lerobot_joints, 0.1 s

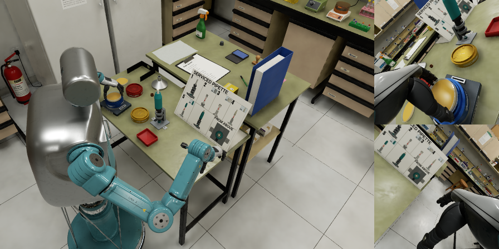R joints 50 32 -28 106 44 -89 14, 550 -199 207, 0 0 -100, 92 39 0, 96, tips 15 -12 123, 21 106 124, 4 106 125. L joints -24 15 65 124 59 -85 -31, 219 522 90, 0 0 -100, -100 -9 0, 83, tips 15 3 125, 21 -96 127, 4 -94 125. Torso joints 312. Base. Camera 169 -858 1226, 25 65 -72, 95 -32 4
{"right_j1.pos": 50.0, "right_j2.pos": 31.9, "right_j3.pos": -28.0, "right_j4.pos": 105.7, "right_j5.pos": 43.5, "right_j6.pos": -89.1, "right_j7.pos": 13.9, "right_grip.pos": 100, "right_thumb_x.pos": 15.0, "right_thumb_y.pos": -12.0, "right_thumb_z.pos": 123.1, "right_index_x.pos": 21.2, "right_index_y.pos": 105.6, "right_index_z.pos": 124.3, "right_middle_x.pos": 4.1, "right_middle_y.pos": 106.3, "right_middle_z.pos": 125.3, "left_j1.pos": -24.1, "left_j2.pos": 15.4, "left_j3.pos": 64.8, "left_j4.pos": 123.5, "left_j5.pos": 59.4, "left_j6.pos": -85.0, "left_j7.pos": -31.0, "left_grip.pos": 86, "left_thumb_x.pos": 15.3, "left_thumb_y.pos": 2.9, "left_thumb_z.pos": 125.0, "left_index_x.pos": 20.5, "left_index_y.pos": -95.8, "left_index_z.pos": 126.8, "left_middle_x.pos": 3.6, "left_middle_y.pos": -93.8, "left_middle_z.pos": 125.3, "t1.pos": 312.0, "forward.pos": 0.0, "left.pos": 0.0, "turn_left.pos": 0.0}

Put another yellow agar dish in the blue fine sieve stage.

{"right_j1.pos": 50.0, "right_j2.pos": 31.9, "right_j3.pos": -28.1, "right_j4.pos": 105.6, "right_j5.pos": 43.5, "right_j6.pos": -89.1, "right_j7.pos": 13.9, "right_grip.pos": 100, "right_thumb_x.pos": 15.0, "right_thumb_y.pos": -12.0, "right_thumb_z.pos": 123.1, "right_index_x.pos": 21.2, "right_index_y.pos": 105.6, "right_index_z.pos": 124.3, "right_middle_x.pos": 4.0, "right_middle_y.pos": 106.3, "right_middle_z.pos": 125.3, "left_j1.pos": -23.4, "left_j2.pos": 14.7, "left_j3.pos": 64.5, "left_j4.pos": 122.9, "left_j5.pos": 58.7, "left_j6.pos": -84.9, "left_j7.pos": -32.1, "left_grip.pos": 71, "left_thumb_x.pos": 15.0, "left_thumb_y.pos": -7.4, "left_thumb_z.pos": 126.2, "left_index_x.pos": 20.4, "left_index_y.pos": -94.6, "left_index_z.pos": 127.0, "left_middle_x.pos": 4.2, "left_middle_y.pos": -85.8, "left_middle_z.pos": 125.1, "t1.pos": 312.2, "forward.pos": 0.0, "left.pos": 0.0, "turn_left.pos": 0.0}
